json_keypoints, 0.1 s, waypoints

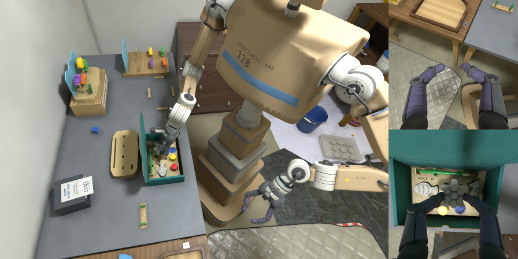R 433 -134 83, 29 -16 -94, -50 -87 0, 32, tips 0 -23 146, 0 25 146. L 363 312 130, 64 -6 -76, -9 -100 0, 33, tips 0 25 146, 0 -25 147. Base. Camera 703 321 926, -43 -42 -80, -76 65 7
{"right": {"points": [398.5, -114.1, 195.9, 445.8, -111.3, 82.7, 420.2, -156.1, 82.6], "thumb": [0.0, -23.2, 146.0], "index": [0.0, 24.9, 146.3]}, "left": {"points": [285.5, 319.6, 221.7, 360.3, 286.1, 130.1, 365.1, 338.7, 130.0], "thumb": [0.0, 24.9, 145.9], "index": [0.0, -24.5, 146.6]}, "base": [0.0, 0.0, 0.000]}

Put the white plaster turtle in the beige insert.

{"right": {"points": [400.8, -111.2, 194.5, 445.2, -113.6, 81.5, 427.2, -145.8, 81.1], "thumb": [0.0, -19.3, 145.0], "index": [0.0, 18.0, 145.3]}, "left": {"points": [285.8, 319.7, 222.1, 360.2, 285.9, 130.3, 365.1, 338.4, 130.1], "thumb": [0.0, 25.0, 145.9], "index": [0.0, -24.7, 146.4]}, "base": [-0.1, 0.3, 0.001]}
